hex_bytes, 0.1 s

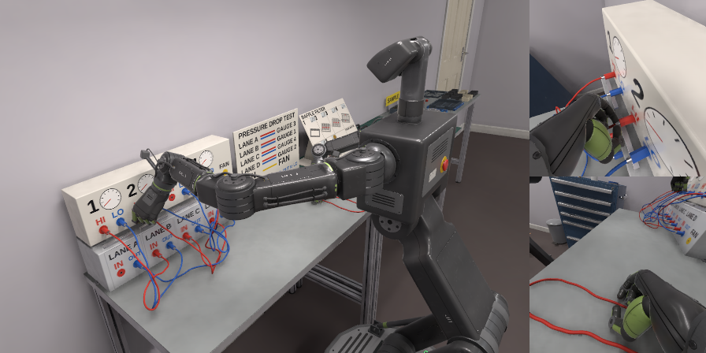R 201 742 1328, 32 89 -32, -71 0 -70, 5, tips 18 33 106, 18 62 107, 7 44 74, -10 40 66, -21 39 60. L -405 566 973, -20 85 48, 63 -26 73, 0, tips 17 -40 105, 19 -55 108, 7 -45 62, -10 -43 56, -22 -42 51. Base. Camera 738, -3 42 91, 100 6 0

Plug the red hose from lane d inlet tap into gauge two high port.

7F1802807800800800FFF800800800800800800800800800800800800800800800800800800800800800FFF800800800800800800800800800800800800800800800800800800
